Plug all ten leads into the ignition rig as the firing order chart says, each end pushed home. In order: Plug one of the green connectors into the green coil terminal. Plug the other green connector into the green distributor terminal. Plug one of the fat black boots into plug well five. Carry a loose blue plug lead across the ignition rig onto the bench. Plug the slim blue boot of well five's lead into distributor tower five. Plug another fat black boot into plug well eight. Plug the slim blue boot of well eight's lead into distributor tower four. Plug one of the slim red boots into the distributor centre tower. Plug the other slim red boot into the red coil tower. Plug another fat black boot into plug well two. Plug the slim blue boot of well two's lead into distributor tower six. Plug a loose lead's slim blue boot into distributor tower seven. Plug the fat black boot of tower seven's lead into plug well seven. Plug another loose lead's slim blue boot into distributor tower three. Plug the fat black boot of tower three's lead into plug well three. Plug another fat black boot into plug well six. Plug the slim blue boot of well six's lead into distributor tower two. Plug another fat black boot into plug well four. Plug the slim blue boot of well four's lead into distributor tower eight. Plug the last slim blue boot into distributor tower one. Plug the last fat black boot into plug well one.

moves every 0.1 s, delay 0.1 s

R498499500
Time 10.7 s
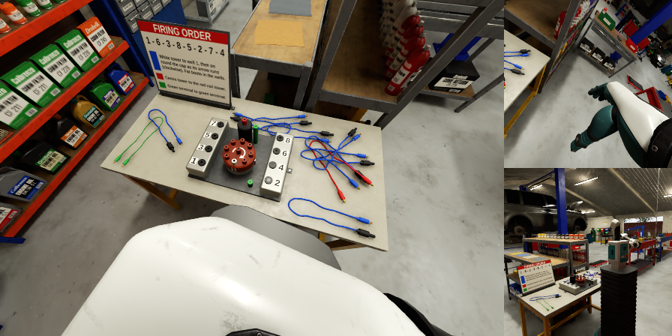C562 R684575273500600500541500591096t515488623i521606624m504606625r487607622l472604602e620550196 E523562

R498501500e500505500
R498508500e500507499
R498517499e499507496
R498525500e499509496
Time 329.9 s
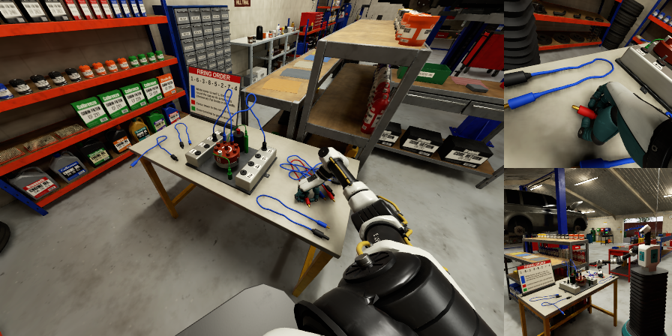C543 R565663367501597474400501499010t518528606i518563607m506543574r490540566l478539559e582600306 E470542

Rt500500501i500496500
Rt500499500i500496500
Ri500496500
Ri500496500
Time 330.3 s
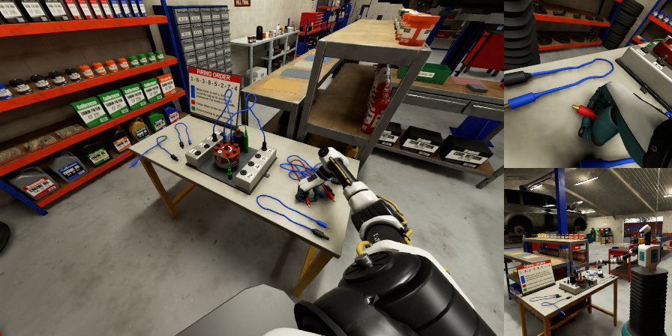C543 R565663367501597474400501499008t518528606i518559607m506543574r490540566l478539559e582600306 E470542

Ri500496501
Rt500505499i501497499
Rt501515494i502489493m500500497r500500497l501501498
Rt502523489i504482487
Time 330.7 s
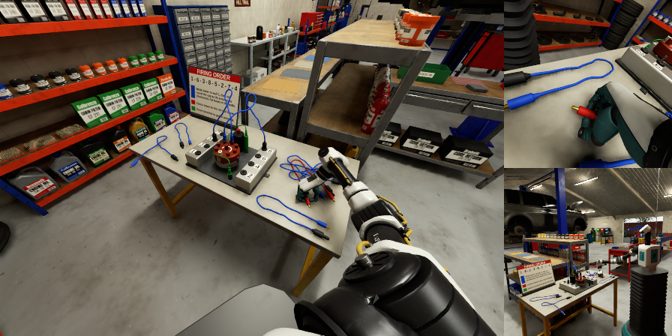C543 R565663367501597474400501499006t518529606i519557608m506543574r490540566l478539559e582600306 E470542

R500499499t503523487i505480485m500500497r500500497l501501497
Rt502523487i505478484m500500497r500500497
Ri505477484m500500497r500500497l500500498
Rm500500497r500500497l500500498
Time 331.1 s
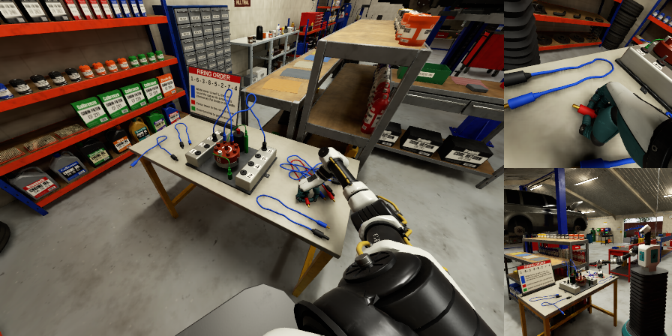C543 R565663367501597474400501499002t518533606i519557607m506544570r490541562l479540556e582600306 E470542

Ri505477484m500500497r500500497l500500498
hold
Rt503522486m500500497r500501497l500501498
hold
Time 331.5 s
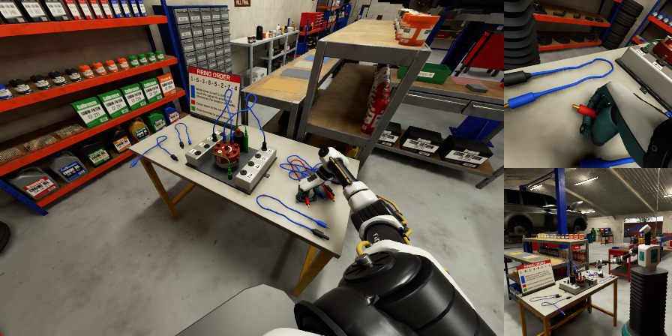C543 R565663367501597474400501499002t518533606i519557608m506544566r490540559l479540554e582600306 E470542

R499500498
Rm500501498r500501499l500501498
hold
hold
R499490505r499501499
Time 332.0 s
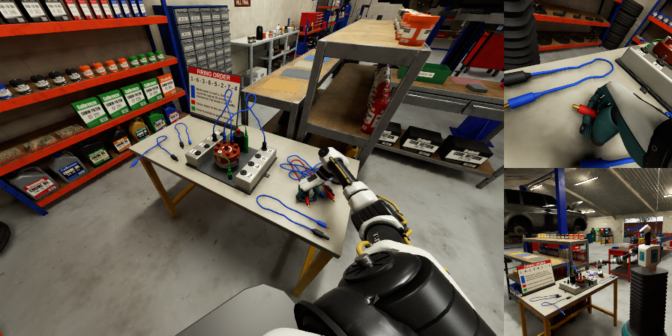C543 R565663367501597474400501499002t518533606i519558608m506545563r490542557l478542551e582600306 E470542

R498478513501501499500
R495463522503501498500
R494454526504501496500t502520487i505478484
R492449528506502494500t501516491i504481488m500501498r500501499l500500499
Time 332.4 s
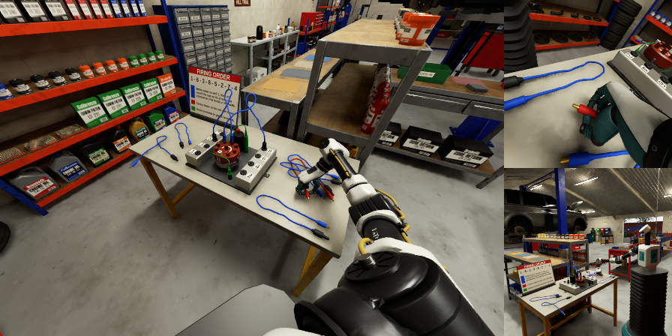C543 R564651375503597477400504500002t518534606i518558608m506545563r490543556l478542551e579596311 E470542

R490449527507503493500t501511494i503484491r500501498l500501499
R486449524510505491500t501508495i503486492r500501499
R483449522513506490500
R482449518515506489500m500500501l501499501
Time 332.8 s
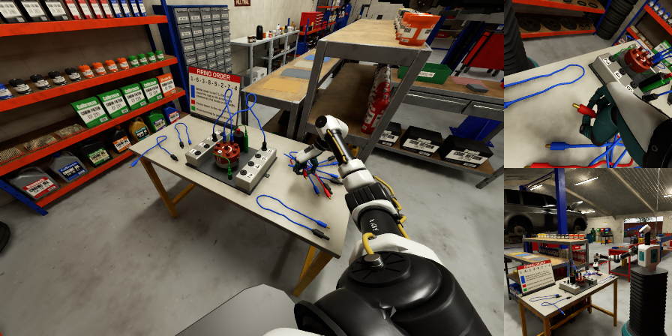C543 R559631387515598489401515508004t518533606i518558609m506546561r490544555l478543550e578592315 E470542

R481448515516507490500
R481449512516508490500t500510494i503485490r500500501
R482449510516508491500t500510495i503486491
R484450508517507492500i503485490
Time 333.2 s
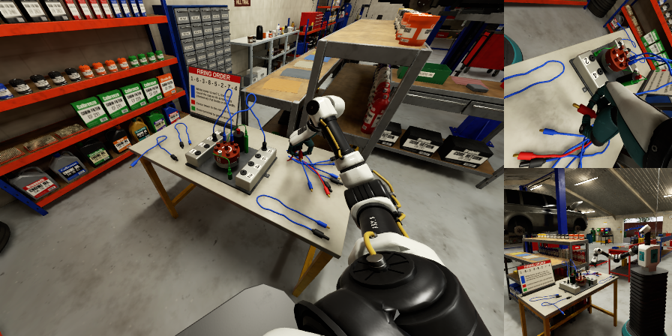C543 R553611394529595508406526522004t518533606i519558609m506546562r490543556l478542551e576591317 E470542

R487451508518507492500t500509495i502486491
R488453507518507493500t501509495
R488454506517507493500t501512494i502484490
R489455505518507493500t501511494r500500499
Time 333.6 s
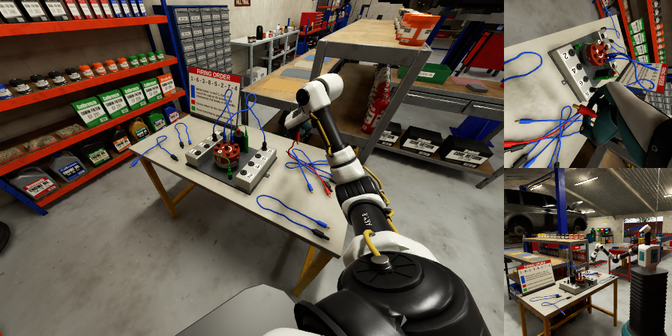C543 R548592398540588527412528538004t518533606i519558609m506546562r490543556l478542551e569591321 E470542

R489456505518507493500i503485490
R489457504518507494500t502513493i503483488
R488457503518507494500t502515491i503481486
R488457502519508494500t502518490i505479485
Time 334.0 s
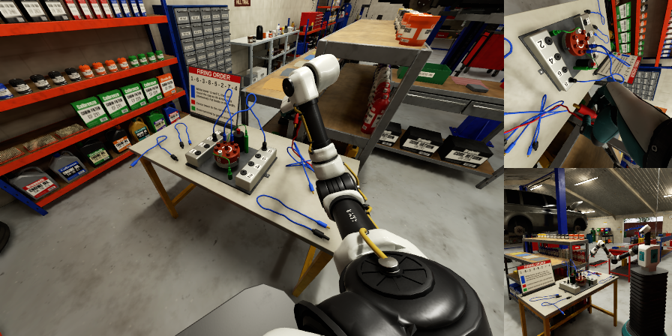C543 R545574401551575543419524554004t518533606i518558608m506546562r490543555l478542551e556592325 E470542

R487458501519508494500t502520488i505478483
R488458500518508495500t503522486i506476481
R488458500518507495500i506476481
R489457499519508494500
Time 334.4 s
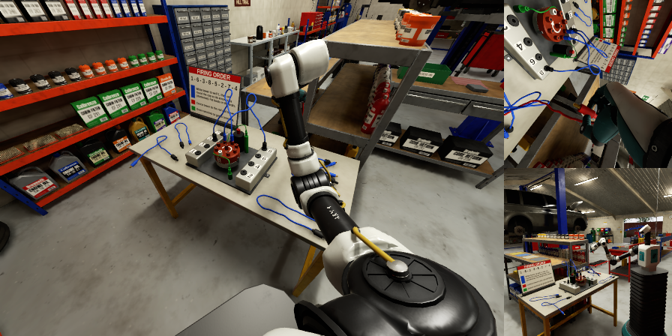C543 R541557403561559554427514567003t518533606i518558608m506546562r490543555l478542551e538591328 E470542

R489456499518508494500
R490451498517507494500
R491448497515506494500
R493456496511504495500
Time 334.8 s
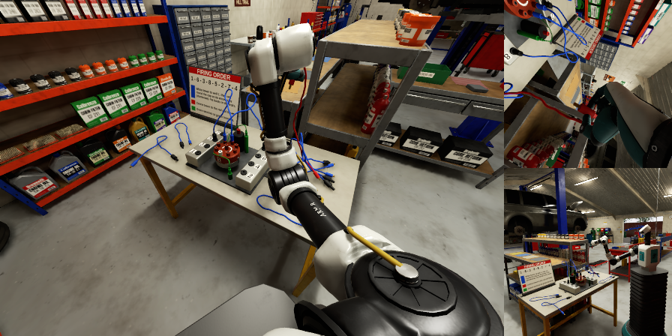C543 R537537403570540559435503576003t518533606i518558608m506546562r490543555l478542551e523586330 E470542

R496468496506502497500
R499482497
hold
hold
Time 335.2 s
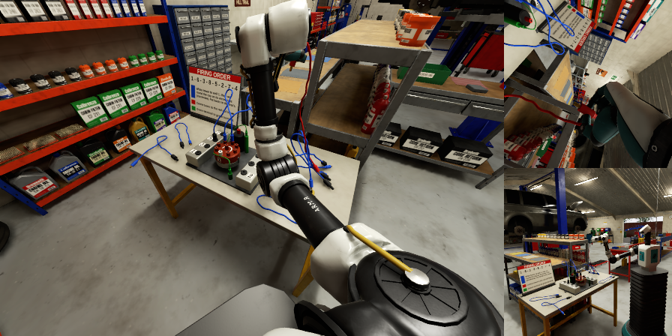C543 R537529402572536559436501577003t519534606i518558608m506546562r490543555l478542551e519581331 E470542

hold
R499498498
hold
hold
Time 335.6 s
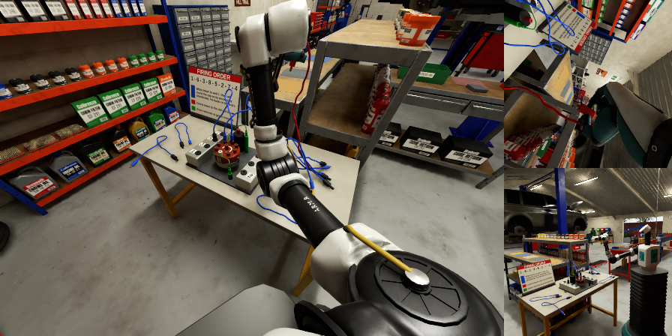C543 R536529402572536559436501577003t519534606i518558608m506546562r490543555l478542551e518581331 E470542

Rt502521487
hold
hold
hold
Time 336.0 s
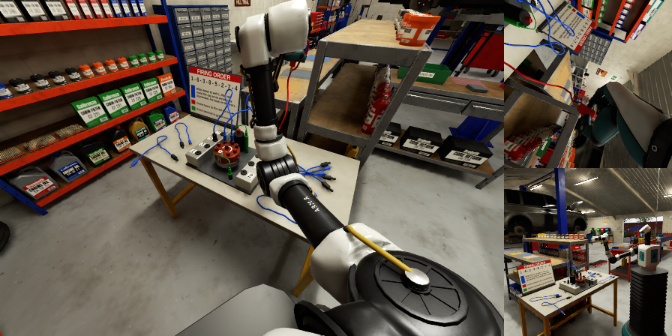C543 R537529402572535559436501577003t519533606i518558608m506546562r490543555l478542551e519581331 E470542

hold
hold
hold
hold
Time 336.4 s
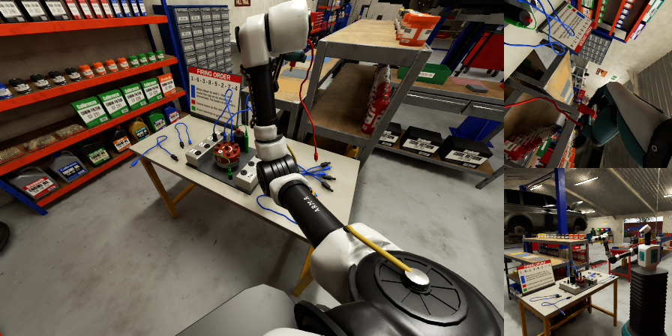C543 R537529402572535559436501577003t519533606i518558608m506546562r490543555l478542551e519581331 E470542

hold
hold
hold
hold
